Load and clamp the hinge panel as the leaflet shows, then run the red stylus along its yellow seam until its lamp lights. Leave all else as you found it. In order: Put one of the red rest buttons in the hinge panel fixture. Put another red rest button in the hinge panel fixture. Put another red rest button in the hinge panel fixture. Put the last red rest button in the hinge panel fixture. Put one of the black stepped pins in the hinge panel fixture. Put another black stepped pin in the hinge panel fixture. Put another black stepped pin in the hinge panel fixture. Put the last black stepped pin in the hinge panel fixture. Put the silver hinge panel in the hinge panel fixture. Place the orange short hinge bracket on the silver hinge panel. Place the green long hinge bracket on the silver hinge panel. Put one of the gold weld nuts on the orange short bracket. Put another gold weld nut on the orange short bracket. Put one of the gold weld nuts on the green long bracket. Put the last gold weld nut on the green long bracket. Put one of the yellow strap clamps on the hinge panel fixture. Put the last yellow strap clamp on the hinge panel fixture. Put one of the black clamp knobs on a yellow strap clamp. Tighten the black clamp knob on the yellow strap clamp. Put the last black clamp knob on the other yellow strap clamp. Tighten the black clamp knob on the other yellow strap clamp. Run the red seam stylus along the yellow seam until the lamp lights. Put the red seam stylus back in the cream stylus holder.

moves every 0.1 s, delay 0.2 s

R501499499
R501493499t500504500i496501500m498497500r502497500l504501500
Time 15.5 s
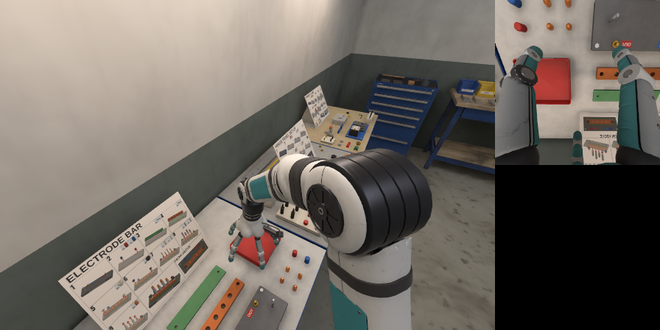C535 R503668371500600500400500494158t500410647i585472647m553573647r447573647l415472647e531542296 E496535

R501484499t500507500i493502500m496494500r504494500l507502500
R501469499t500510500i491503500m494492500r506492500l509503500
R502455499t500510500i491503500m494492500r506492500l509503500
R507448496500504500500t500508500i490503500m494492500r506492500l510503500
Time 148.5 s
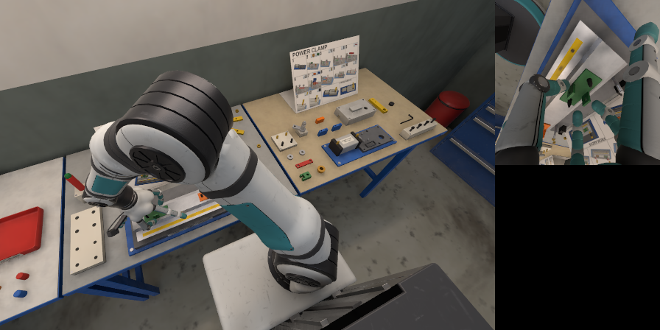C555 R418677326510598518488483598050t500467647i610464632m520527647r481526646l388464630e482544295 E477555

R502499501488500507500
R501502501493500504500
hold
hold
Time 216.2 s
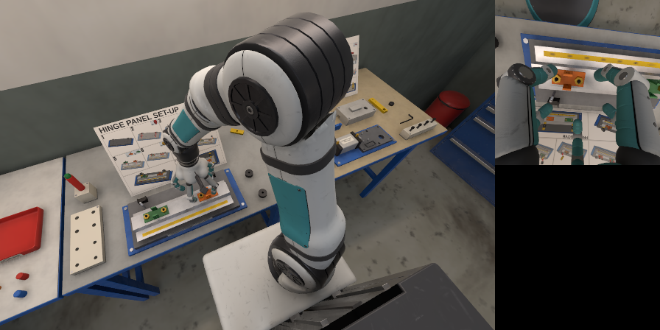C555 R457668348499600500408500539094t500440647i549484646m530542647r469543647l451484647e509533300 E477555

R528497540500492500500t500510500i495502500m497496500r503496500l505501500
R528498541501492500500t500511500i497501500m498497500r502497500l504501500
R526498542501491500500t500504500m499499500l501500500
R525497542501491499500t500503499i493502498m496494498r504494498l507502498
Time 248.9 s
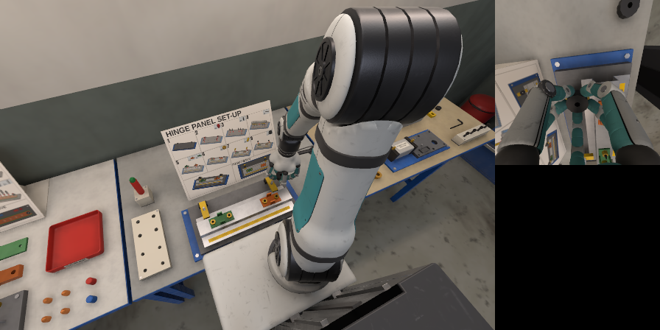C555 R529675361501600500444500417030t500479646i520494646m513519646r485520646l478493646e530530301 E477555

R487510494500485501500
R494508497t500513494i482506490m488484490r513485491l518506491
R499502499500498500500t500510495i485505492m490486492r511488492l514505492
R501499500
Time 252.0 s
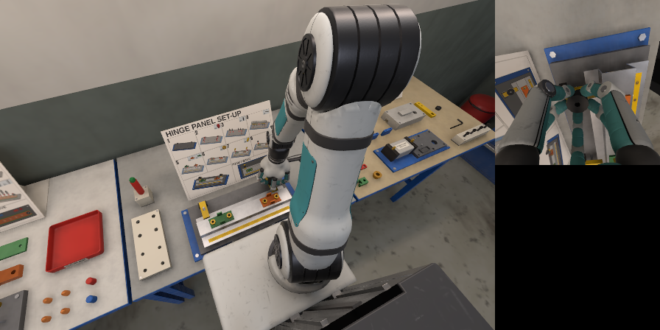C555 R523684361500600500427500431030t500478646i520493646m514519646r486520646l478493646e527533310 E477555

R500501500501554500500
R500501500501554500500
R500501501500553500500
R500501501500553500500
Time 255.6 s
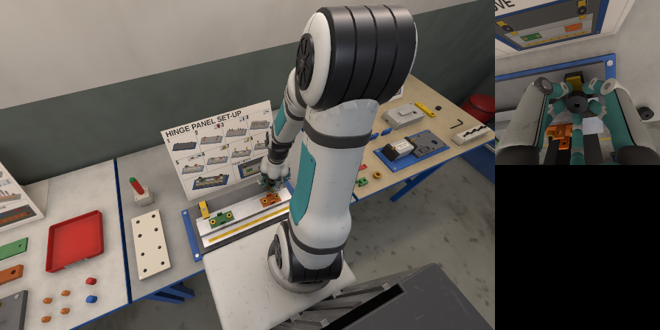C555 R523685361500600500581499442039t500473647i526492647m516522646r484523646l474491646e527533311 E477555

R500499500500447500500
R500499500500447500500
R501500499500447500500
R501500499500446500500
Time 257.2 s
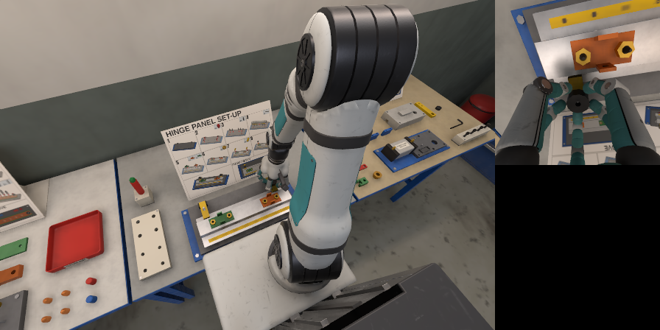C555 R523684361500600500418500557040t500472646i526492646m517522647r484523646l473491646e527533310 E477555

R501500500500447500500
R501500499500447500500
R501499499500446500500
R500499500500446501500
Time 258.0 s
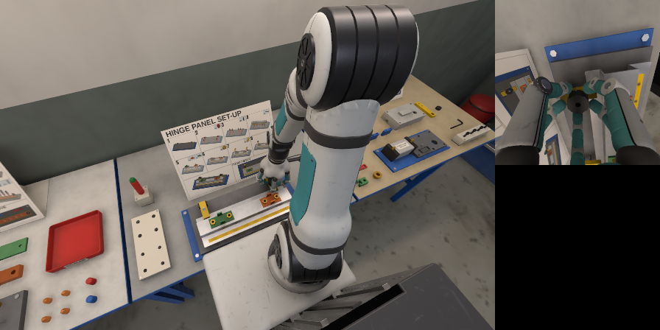C555 R523684361500600500444499417039t500473646i526492646m516522647r484523646l473491646e528533311 E477555

R501499500500520500500t500499500i495502500m499499499r503496500l505502500
R501500500500546500500t500502499i498501499m498496498r501498499l502501499
R501500500501553500500t500508496i490503495m492490494r506491495l510503495
R501500500501554500500t500514493i482506489m487483489r511484489l518505489
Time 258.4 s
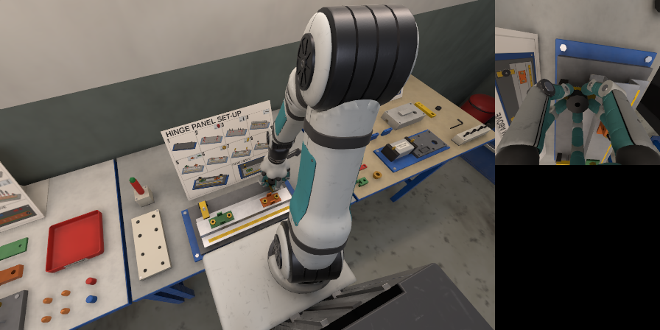C555 R523684361500600499452499412034t500475647i523493647m515520647r486520647l476493647e527533311 E477555

R500499500500554500500t500516492i478507487m485480486r513481487l522507487
R500499500500554500500i479507488
R501499500500553500500i480508488
R501499500500553500500
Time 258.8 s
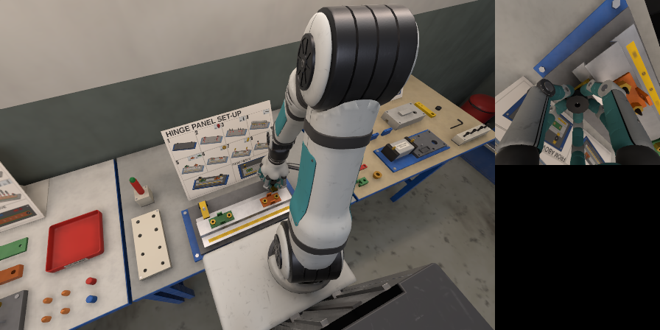C555 R523685361500600500404500473030t500478646i521492646m514518646r487519646l478493646e527533310 E477555

R501499500500554500500
R501498500500554500500
R501498500500553500500
R501499500500553500500
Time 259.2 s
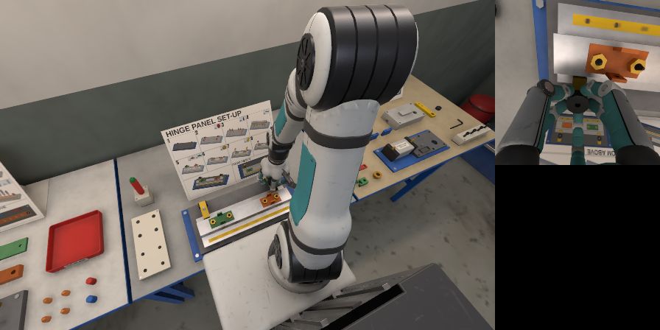C555 R523685361500600500413500550030t500478646i521492646m514518647r487520646l478493646e528533311 E477555

R501498500500553500500
R501498501500554500500i480509488m484482486r511481488
R501498501500554500500
R501498500501553499500l520506489
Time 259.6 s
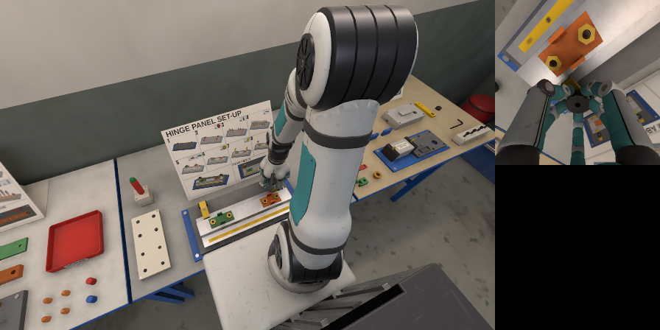C555 R523685361500600500474500597030t500478646i521492646m514518646r487520646l478493646e527533311 E477555

R501498500501553499500
R501498500500553500500
R501498500500554500500
R502498500500554500500
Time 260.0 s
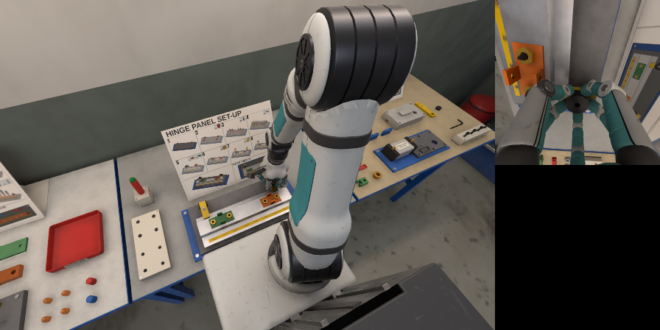C555 R523685361501600500550500586030t500478646i521493646m514518646r487519646l478493646e527533311 E477555

R502498500501553500500
R501498500500553500500
R501498500500553500500
R501498500500554500500
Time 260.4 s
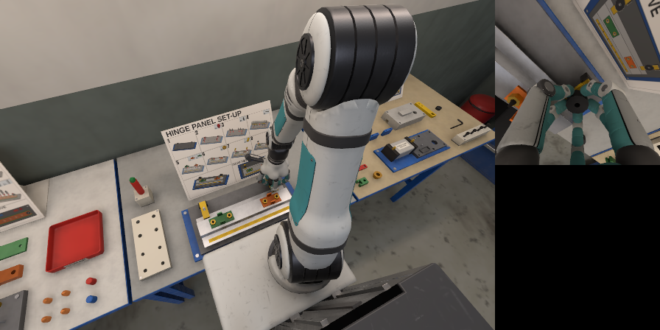C555 R523685361500600500597500525030t500477646i521493646m514518646r487519646l478493646e528533311 E477555

R501498499500554499500
R501498499500553499500
R501498499500553500500t500509496i489505495m491489494r507490495l512504495
R501498499500554500500t500501500i499500500m499499500r501499500l501500500
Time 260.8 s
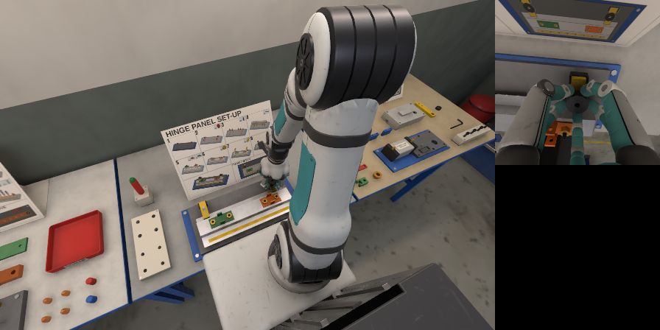C555 R523685361500600499586499448030t500478646i521493646m513518646r486519646l478493646e527534311 E477555

R501498499500545500500t500499500i501500500m500501500r499500500l499500500
R501499500500525499500m500500499r500500499
Rt500499499i500500499m500500499r500500499l500500499
R500499499i501500499m500501499r499500499l500499499
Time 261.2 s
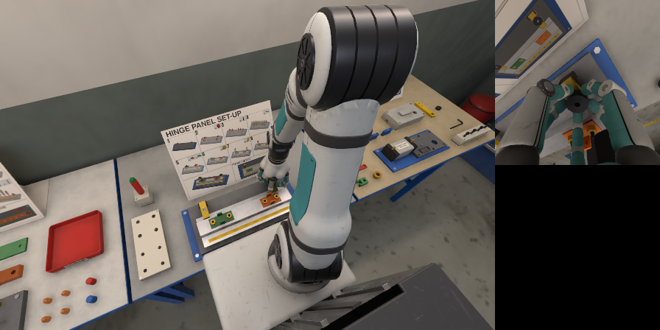C555 R523684361499600500533500406034t500476647i523492647m515520647r486521647l476493647e528533311 E477555

Rt500498499i502499499m501502499r498501499l498499499
R501499499500492500500t500498500i502500500
R501499500500471501500r499501500l499500500
R501499500500454501500i502500501m501501501
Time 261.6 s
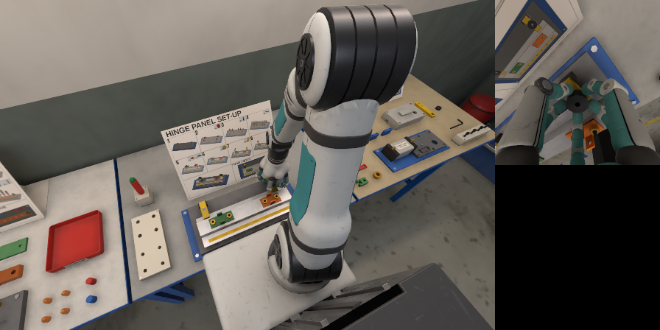C555 R523684361500600499532499405036t500474646i524492645m515521646r484522646l475492646e527533311 E477555

R501500499500448500500t500499501r500500501l500500501
R500500499500447500500
R500500499500447500500
R501499500500447501500t500499500i501500500
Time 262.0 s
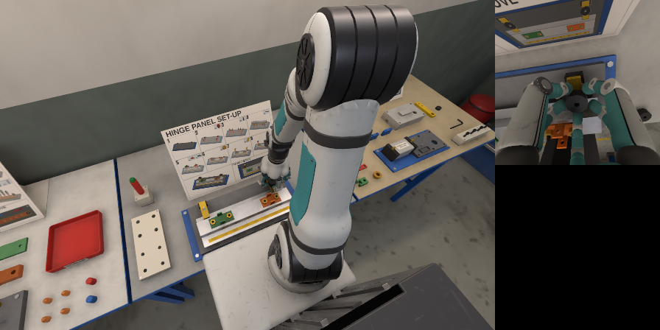C555 R523684361500600499583499444039t500473646i526492646m516522647r484523646l474492646e527533311 E477555

R501499500500446501500
R501499500500446500500
R501500499500447500500
R500500499500447500500
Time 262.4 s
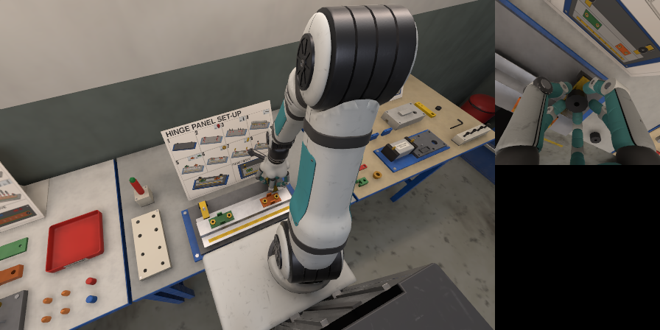C555 R523684361500600500598500520040t500472647i526492646m517522647r484522647l474492647e527533311 E477555

R501499499500447500500
R501499500500447500500
R501499500500447501500
R500500499500446501500
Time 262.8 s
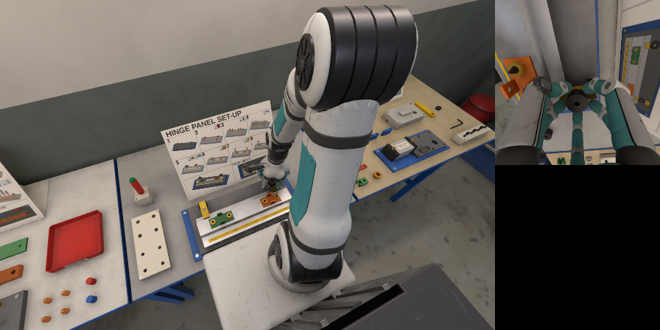C555 R523684361501600500555499584040t500472647i526492646m517522647r484522647l474492647e527533310 E477555

R501500499500446500500
R501499499500447500500
R500499500500447500500
R500499500500447500500
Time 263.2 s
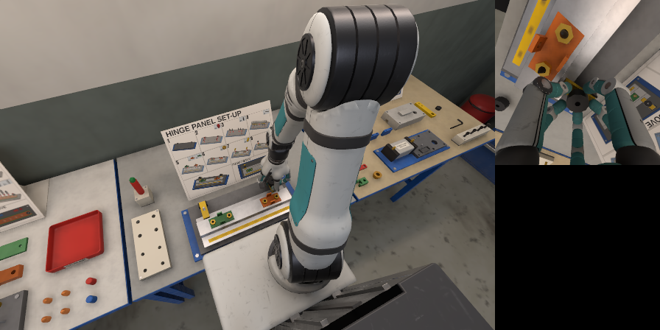C555 R523684361500600500478500598040t500472647i526492646m517522647r484522647l474492647e527533310 E477555

R501500500500447500500
R501500499500447500500
R501500499500447500500
R501499499500446500500
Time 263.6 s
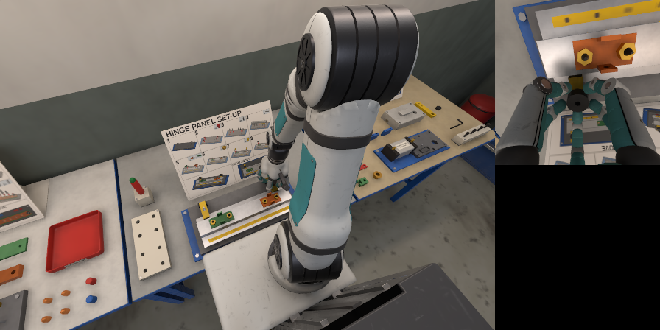C555 R523684361500600500416500554040t500472647i526492646m517522647r484522647l474492647e527533310 E477555

R501499500500446500500
R500499500500447500500
R500500499500447500500
R501500499500447500500
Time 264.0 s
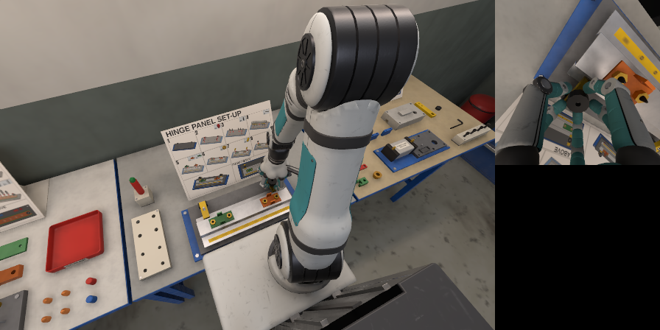C555 R523684361500600500403500477040t500472647i526492646m517522647r484522647l474492647e527533310 E477555

R501499499500447501500t500502500i499500500m498498500r501498500l502500500
R501499500500447501500t500505500i496501500m497496500r503496500l505501500
R501499500500451500500m497496500r503496500
R501500500500486500500t500505500i496501500m497495500r503496500l505502500
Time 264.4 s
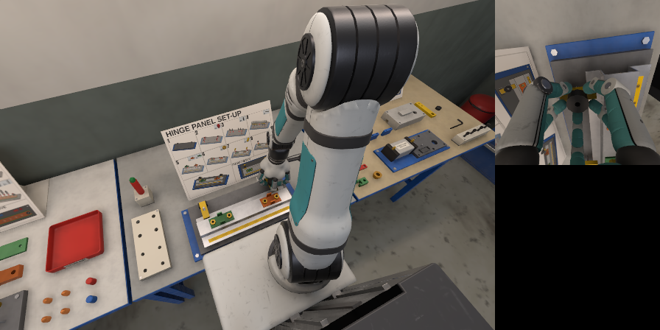C555 R523684361499600500447499415038t500473647i526492646m516521647r484522647l475492647e528533311 E477555

R501499500500527500500t500501500i495501500m500499499r500500499l500501499
R501499499500549500500t500504498i494502497m495493496r505493496l507502496
R501500499500554500500t500510495i486505493m489486491r509486492l516504492
R500500500500554500500t500516491i480508487m484481486r514479487l524506487
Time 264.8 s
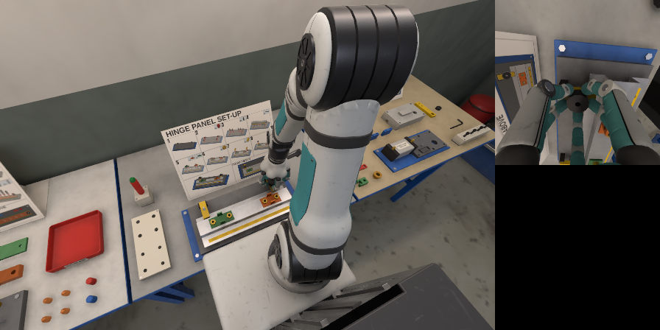C555 R523684361500600500448499414034t500476647i523492647m515520648r486521647l476493647e528533311 E477555

R500499500500553500500
R501499500500553499500i480509488
R501499500500553499500r512481487
R501498500500554500500m484482487r512480487
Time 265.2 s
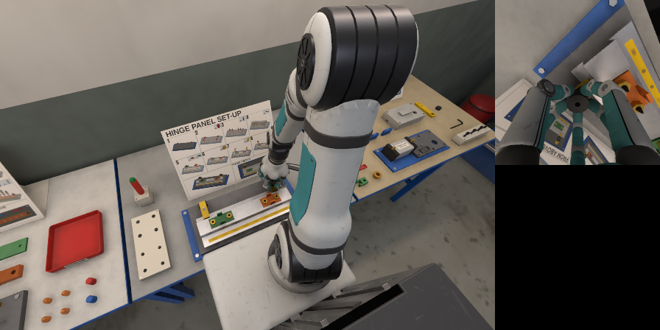C555 R523685361499600500403499477030t500477646i521492646m514518646r487519646l478493646e527533311 E477555

R501498500501554500500
R501499500500553500500
R501498500500553500500
R501498500500554500500
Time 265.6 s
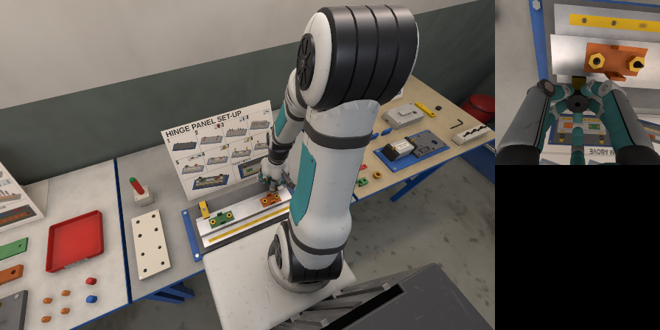C555 R523685361500600501415500553030t500477646i521492646m514518646r487519646l478493646e527533310 E477555

R501498500500554500500m484483487l523505488
R501498500500553500500
R501498500500553500500
R501498500500553500500
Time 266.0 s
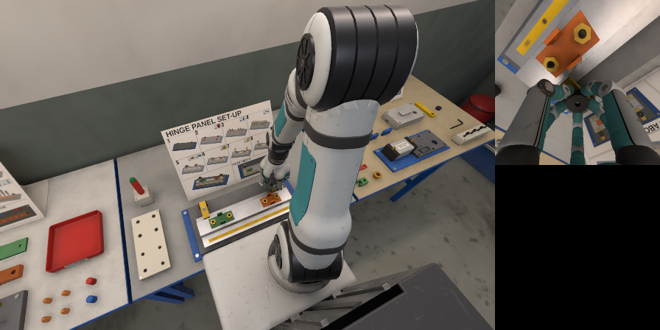C555 R523685361500600500478500598030t500477646i521492646m514518646r487519646l478493646e527533310 E477555

R501498500500553500500
R501498500500554500500i481510488m484484488r511480488l523505487
R501498500500554500500
R501498500500553500500
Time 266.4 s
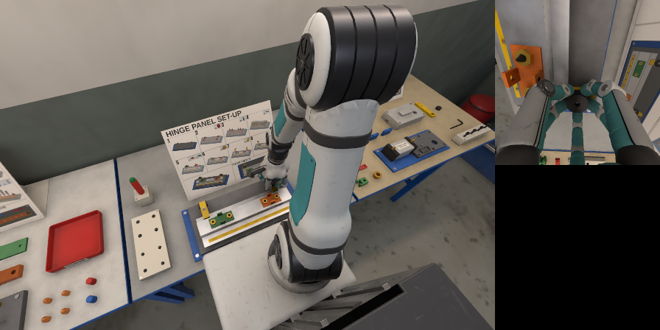C555 R523685361501600500554500584030t500477646i521492646m514518646r486519646l478492647e527533311 E477555

R501498500500553500500
R501498500500553500500
R501498500501553500500i480507489m486482488r514482488
R501498500501554500500
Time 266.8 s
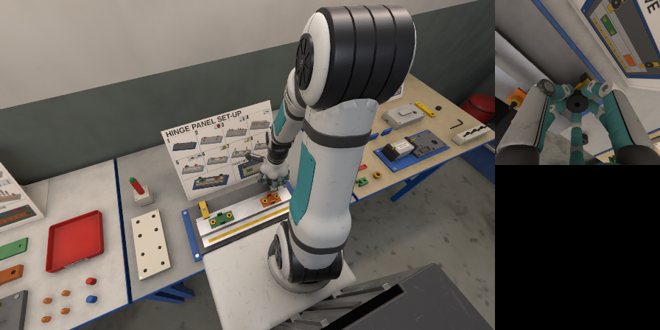C555 R523685361500600499598500521030t500477646i522494646m512519646r485518646l478491647e527534311 E477555

R501498499500554500500
R501498499500553500500i481506489m487483489r514483488l522507488
R501498500500553500500t500507497i491503495m493491495r507491495l511503495
R501498499500554500500t500499500i500501500m499500500r500499500l500499500
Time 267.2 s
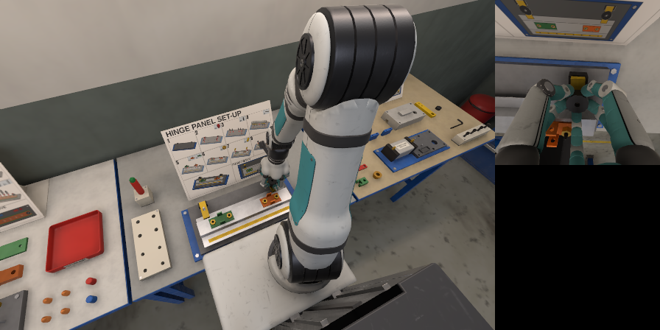C555 R523685361500600499584500445030t500477646i521494646m512519646r485518646l478491647e527534311 E477555

R501498499500542500500i501500500m500501500r499500500l500499500
R501498500500520499500l500499500
R500499500500505499500t500500499i501500499m500501499r499500499l500500499
Rt500499499r499500499l500499499
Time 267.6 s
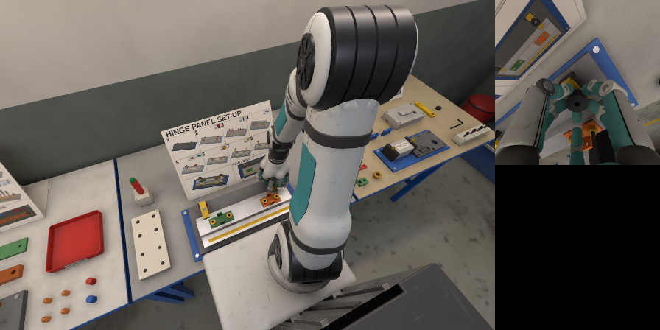C555 R523684361499600499532500405034t500475647i523493646m513520647r484520647l476491647e528533311 E477555

Rt500497500i502499500m501502499r498501499l498499499
R501499499500488501500t500498500
R501499499500467501500r499501500
R501500499500452500500m501501500r500501500
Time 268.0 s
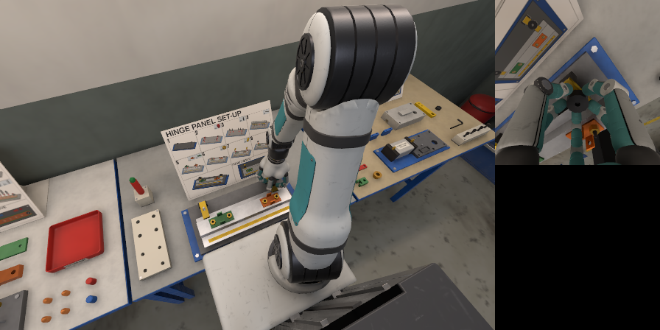C555 R523684361500600499533499406037t500474646i524493646m514522646r483521646l475490646e527533311 E477555

R501500499500447500500i501499500m502500500r501501500l499501500
R500499499500447500500t500499500r501501500
R501499500500447501500i501499500r501501500
R501500500500447501500t500499500
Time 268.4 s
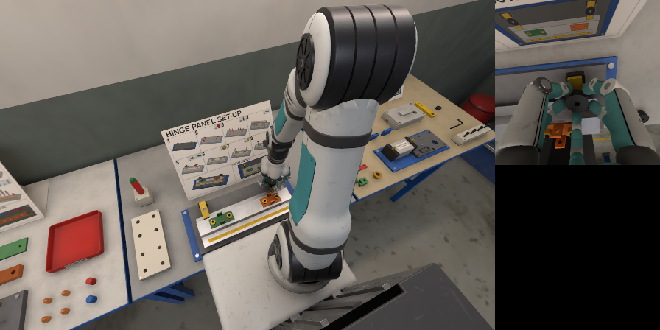C555 R523684361500600499585499448039t500473646i525492646m516523646r483522646l474490646e527533311 E477555

R501500499500447500500t500500501
R500499499500447500500
R500499500500447500500
R501499500500446501500
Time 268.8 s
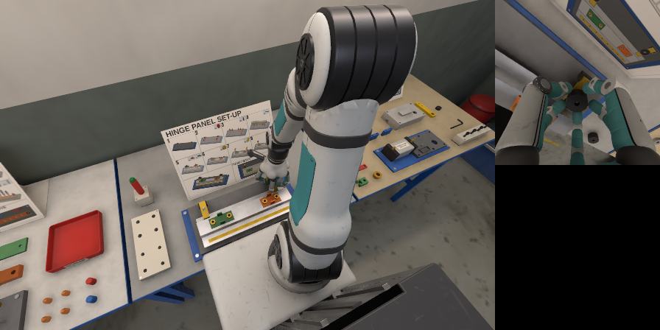C555 R523684361501600500597499524040t500472646i526491646m516523646r483522646l474491646e527533311 E477555

R501500499500446501500
R501500499500447500500
R501499499500447500500
R501499500500447500500
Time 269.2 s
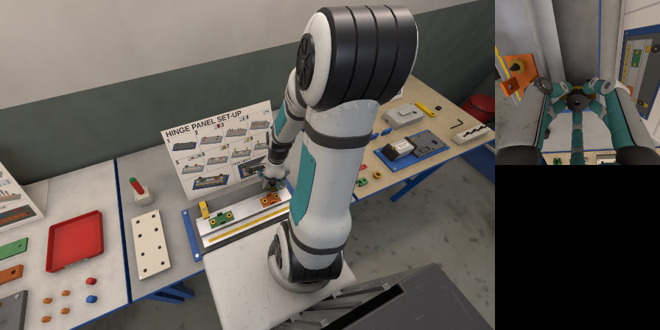C555 R523684361500600500551500586040t500472647i526491646m516523646r483522646l474491646e527533310 E477555

R501499500500447500500
R500500500500447500500
R500500499500446500500
R501500499500446500500
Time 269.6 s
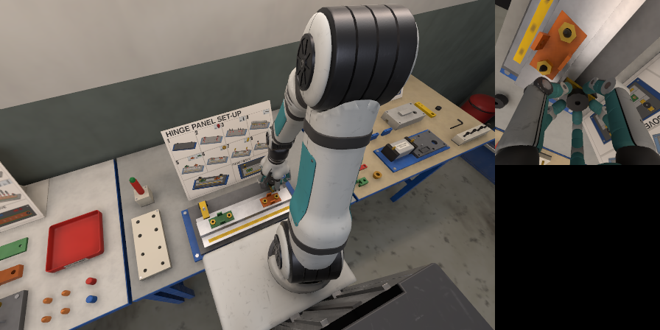C555 R523684361500600500475500597040t500472647i526491646m516523646r483522646l474491646e527533310 E477555

R501499499500447500500
R501499500500447500500
R501499500500447500500
R501500499500447500500
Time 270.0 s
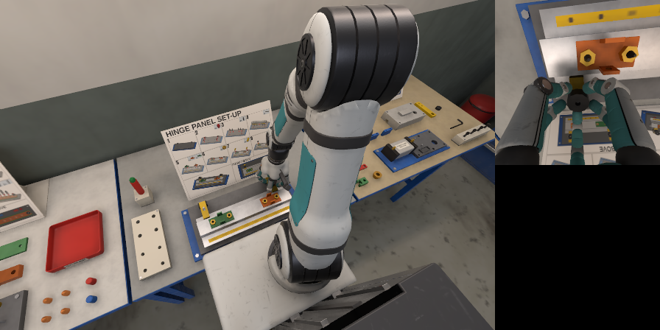C555 R523684361500600501414500550040t500472647i526491646m516523646r483522646l474491646e527533310 E477555

R500500499500447500500
R500499499500447500500
R501499500500447500500
R501499500500446500500
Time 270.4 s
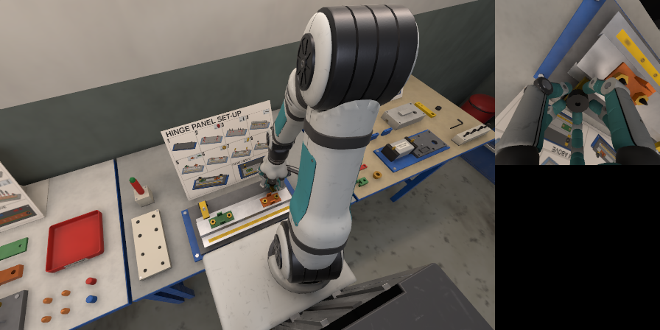C555 R523684361500600500403500474040t500472647i526491646m516523646r483522646l473491646e527533310 E477555

R501500500500446500500t500503500i499501500m499499500r501499500l502501500
R500499499500447500500t500505499i496501500m498497500r503497500l504502500
R501499499500457500500t500505499
R501499499500495500500t500505500i496501500m498497500r503496500l504502500
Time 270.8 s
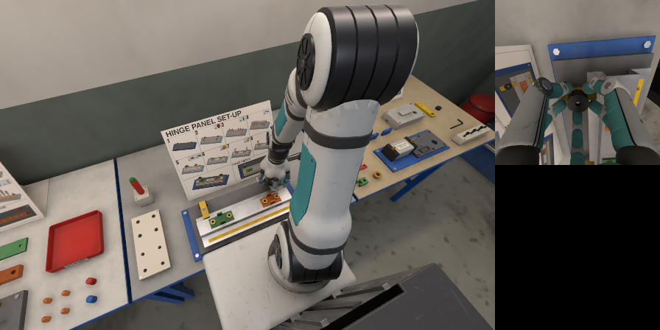C555 R523684361500600500451500413038t500474647i526492646m516522646r484522646l474491646e527533310 E477555

R501500500500533500500t500499500i496502500m501500500r501500500l505501500
R501500499500550500500t500501499i499501499m499499499r501498499l502500499
R501500499500553500500t500507496i491504495m493492495r506491495l509502495
R500500499500554500500t500513494i483506491m488485491r511484490l517505490
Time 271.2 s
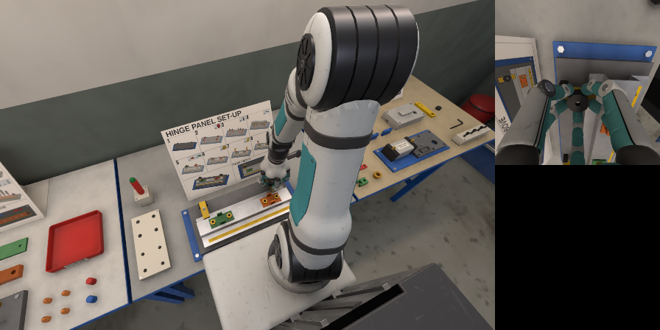C555 R523684361500600500445500417034t500476647i523492647m516521647r486521647l477493647e527533310 E477555

R500500500500554500500t500516492i479508488m486482488r514480487l522507487
R500499500500554500500m487483489r513482488
R500499500500553500500
R500499500500553500500
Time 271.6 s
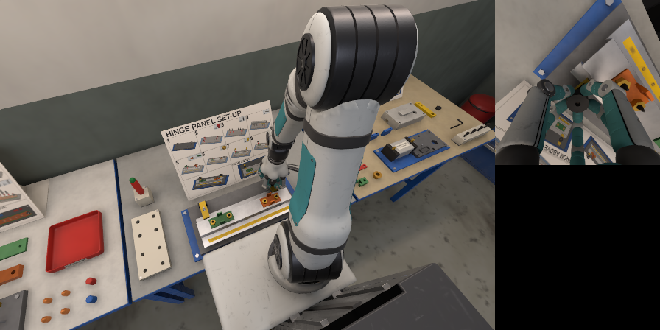C555 R523685361500600500402500481030t500478646i521492646m515519646r487519646l479493646e527533311 E477555

R500499500501553500500
R500499500501554500500
R500499500500554500500
R500499501500553500500
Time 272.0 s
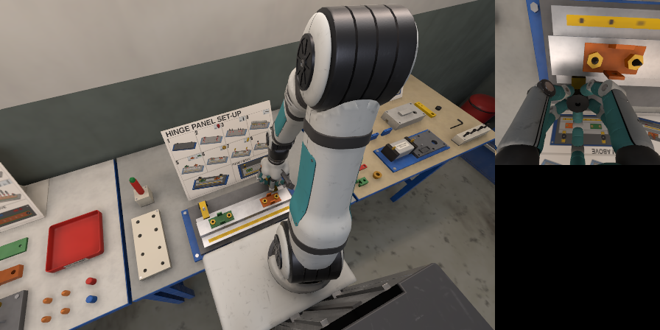C555 R523685361500600500417500556030t500478646i521492646m515519646r487519646l479493646e527533311 E477555

R501499501500553500500
R501499501501553500500
R501499501501554500500m486484489l520506489
R501498501500554500500
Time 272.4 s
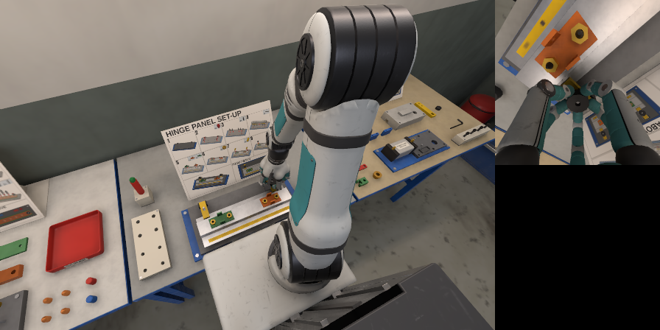C555 R523685361500600500482500598030t500478646i521492646m515518646r487519646l479493646e527533311 E477555

R501498501500553500500
R501499501500553500500
R501498501501554500500
R501498501501554499500
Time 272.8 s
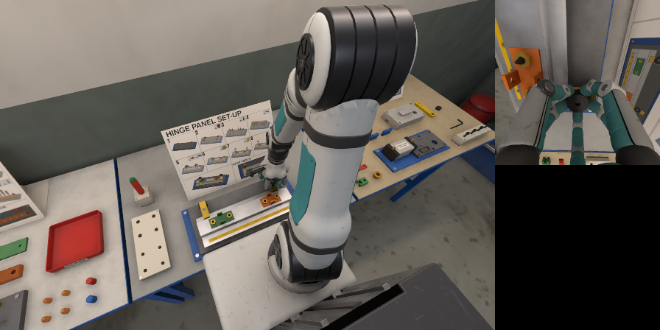C555 R523685361500600500557500582030t500478646i521492646m515519646r487519646l478493646e527533311 E477555

R501498500500553499500
R502498500500553500500
R502498500500553500500
R502498500500553500500
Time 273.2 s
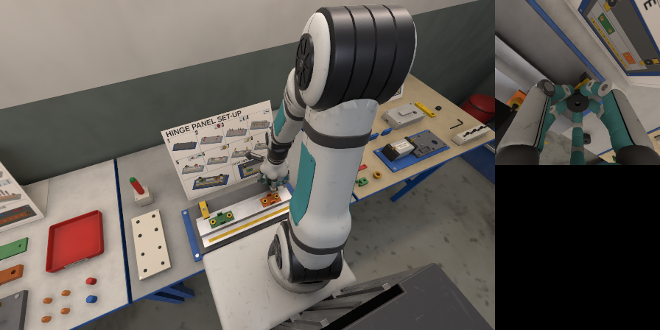C555 R523685361501600499599500517030t500478646i521492646m514519646r486519646l478493646e527533311 E477555

R502498500500554500500
R501498500500554500500t500513493i483507490m489486491r511485490l518505490
R501498500500553499500t500506498i493503497m495494497r505493497l508502497
R501498500500553499500t500499500i500499500m500499500r500499500l500499500
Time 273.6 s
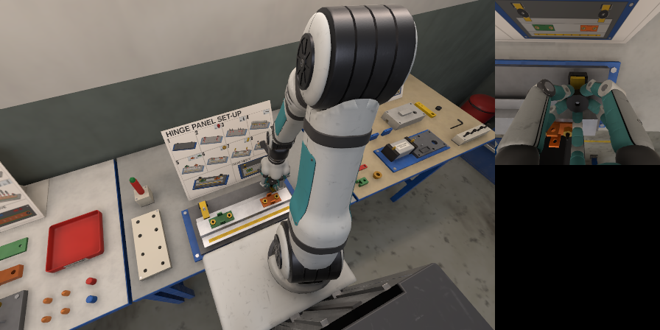C555 R523685361500600499581500442030t500478646i521492646m514519646r486519646l478493646e528533311 E477555

R501498499500538500500i501500500m501500500r500500499
R501499499500517500500m500500499r500500499l500500499
Rt500500499i500500499m500501499r500500499l500500499
Rt500498499i502500499m500502499r499501499l498499499
